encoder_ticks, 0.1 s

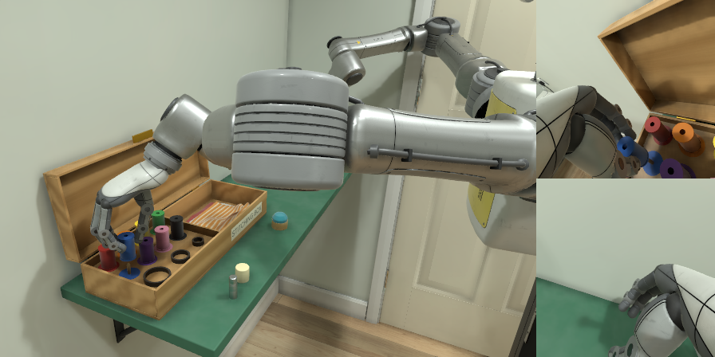R joints 90 94 -87 117 -118 57 -101, 593 -372 166, 18 8 -98, 92 -36 14, 47, tips 13 19 134, 25 82 136, 7 82 136, -12 83 132. L joints 89 63 -95 106 59 -84 114, 718 317 123, 2 4 -100, -68 -73 -5, 20, tips 16 -32 134, 26 -68 135, 7 -69 135, -11 -63 131. Torso joints 621. Base. Camera 297 808 498, 29 -87 -39, -95 -32 3
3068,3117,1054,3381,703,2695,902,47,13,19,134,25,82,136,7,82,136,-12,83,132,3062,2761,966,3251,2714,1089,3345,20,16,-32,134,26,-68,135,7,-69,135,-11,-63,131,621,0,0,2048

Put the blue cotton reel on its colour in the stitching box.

3068,3117,1054,3381,704,2695,902,47,14,19,134,25,82,136,7,82,136,-12,83,132,3059,2757,966,3245,2708,1093,3346,5,14,-41,132,25,-64,134,6,-65,133,-11,-64,131,621,0,0,2048
